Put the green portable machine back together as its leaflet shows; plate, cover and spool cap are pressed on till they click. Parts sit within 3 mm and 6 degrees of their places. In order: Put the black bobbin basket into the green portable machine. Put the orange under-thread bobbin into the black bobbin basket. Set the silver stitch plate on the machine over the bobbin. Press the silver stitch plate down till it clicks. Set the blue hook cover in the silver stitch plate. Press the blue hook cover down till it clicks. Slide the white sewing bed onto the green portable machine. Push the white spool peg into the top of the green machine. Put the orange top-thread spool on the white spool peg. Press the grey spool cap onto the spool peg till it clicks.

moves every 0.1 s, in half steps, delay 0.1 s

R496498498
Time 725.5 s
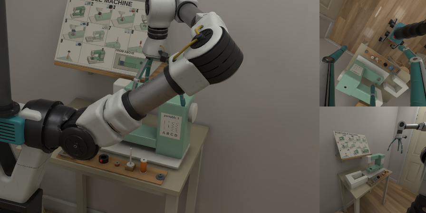C528 R504649546500600500403500525175t500404700i583548700m417548700e533578462

R496494498
R498486497e494486492
R498474497e486466488
R498460497502500499500e482446486
R495448496e480434487
R496438498e479428488
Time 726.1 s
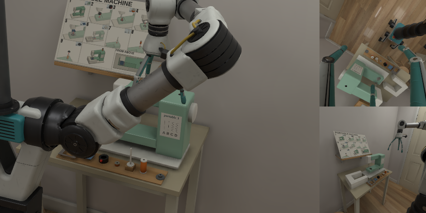C528 R504646546500600500403500525175t500404700i583548700m417548700e530572461

R496432498e479426488
R497436500e484430492
R497438500e487432492
R497440500e491436494
R497444500e492438496
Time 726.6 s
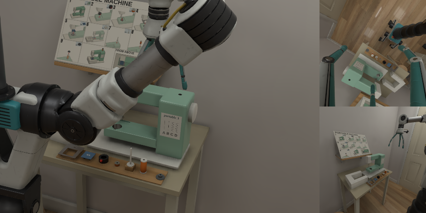C528 R504633546500600500403500525175t500404700i583548700m417548700e525557459

R497444500e494440495
R497444500e494440495
R497444500e495440496
R497444500e495440496
R496442498e495440496
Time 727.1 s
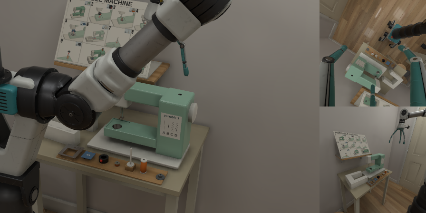C528 R504622546500600500403500525175t500404700i583548700m417548700e523543459

R496442498e495440496
R496442498e495440496
R497442500e496440498
R497442500e496440498
R497442500e496440498
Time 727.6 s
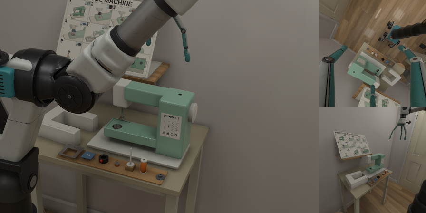C528 R504610546500600500403500525175t500404700i583548700m417548700e521529459

R496440498500500500500e495440496
R496442498e495440496
R496444498e495440496
R498448497e495440496
R498456497e496444498
